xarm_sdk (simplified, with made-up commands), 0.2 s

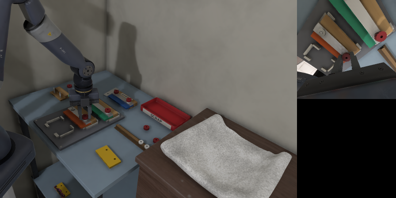R 341 -213 58, 0 0 -100, 48 -88 0, 25. Camera -380 -543 652, 84 9 -53, 17 -98 10
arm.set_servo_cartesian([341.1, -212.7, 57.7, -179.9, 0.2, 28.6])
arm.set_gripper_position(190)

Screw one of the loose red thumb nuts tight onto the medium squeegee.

arm.set_servo_cartesian([341.5, -212.8, 57.7, -179.9, 0.2, -0.6])
arm.set_gripper_position(0)
